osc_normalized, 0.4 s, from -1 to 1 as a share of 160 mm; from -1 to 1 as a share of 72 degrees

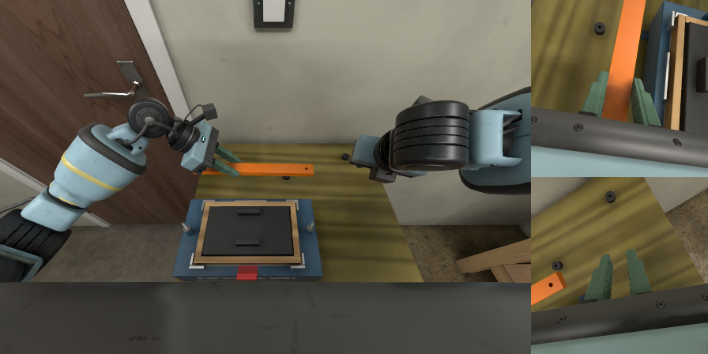R 462 -230 169, 50 -16 -85, -30 -95 0, 20. L 494 80 121, 0 -68 -73, -100 1 -1, 29. Base. Head 0 54. Camera 181 0 514, 58 0 -81, 0 -100 0

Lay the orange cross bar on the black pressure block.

[0.000, 0.000, 0.000, 0.000, 0.000, 0.000, 0.64, -0.541, 0.013, 0.264, 0.004, 0.000, 0.015, 1.00, 0.000, 0.000, 0.000, 0.000, 0.000]
